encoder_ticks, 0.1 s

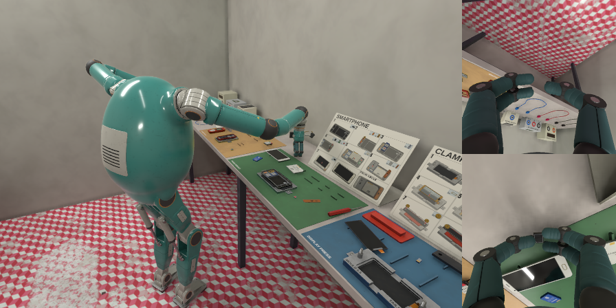R joints 55 50 -20 54 54 -95 144, 550 -464 13, -1 0 -100, -82 -58 1, 9, tips 0 -14 129, 12 12 131, -12 12 131. L joints 39 109 -46 130 -100 44 141, 387 383 116, 37 -9 -92, -5 99 -12, 14, tips 0 16 129, 12 -15 131, -12 -15 131. Torso joints 472. Base. Camera -706 -959 626, 73 54 -42, 59 -81 -2
2671,2613,1823,2663,2659,966,3692,9,0,-14,129,12,12,131,-12,12,131,2487,3286,1527,3523,906,2553,3647,14,0,16,129,12,-15,131,-12,-15,131,472,0,0,2048

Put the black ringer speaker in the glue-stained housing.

2664,2655,1839,2743,2689,918,3685,0,0,-11,128,12,11,130,-12,10,130,2487,3286,1527,3524,905,2553,3648,14,0,16,129,12,-14,131,-12,-14,131,472,0,0,2048
